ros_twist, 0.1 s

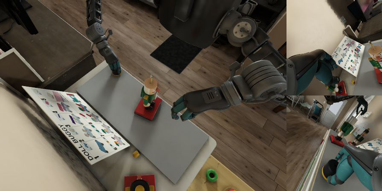R 371 -198 45, 4 18 -98, 21 96 19, 34, tips 15 13 124, 15 80 125, 6 44 67, -10 40 59. L 486 276 340, 29 -12 -95, -71 63 -30, 27, tips 15 -26 124, 24 -68 126, 6 -68 125, -10 -40 66. Base. Camera 716 308 817, -36 -31 -88, -67 74 2

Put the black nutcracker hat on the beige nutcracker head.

right_twist: {linear: {x: -0.002, y: 0.029, z: 0.060}, angular: {x: -0.01, y: 0.00, z: -0.09}}
right_gripper: {position: 0.019}
right_thumb: {thumb_x: 0.000, thumb_y: 0.000, thumb_z: 0.000}
right_index: {index_x: 0.000, index_y: 0.000, index_z: 0.000}
right_middle: {middle_x: 0.000, middle_y: 0.000, middle_z: 0.000}
right_ring: {ring_x: 0.000, ring_y: 0.000, ring_z: 0.000}
left_twist: {linear: {x: 0.000, y: 0.000, z: 0.000}, angular: {x: 0.00, y: 0.00, z: 0.00}}
left_gripper: {position: 0.028}
left_thumb: {thumb_x: 0.000, thumb_y: 0.000, thumb_z: 0.000}
left_index: {index_x: 0.000, index_y: 0.000, index_z: 0.000}
left_middle: {middle_x: 0.000, middle_y: 0.000, middle_z: 0.000}
left_ring: {ring_x: 0.000, ring_y: 0.000, ring_z: 0.000}
cmd_vel: {linear: {x: 0.000, y: 0.000}, angular: {z: 0.00}}
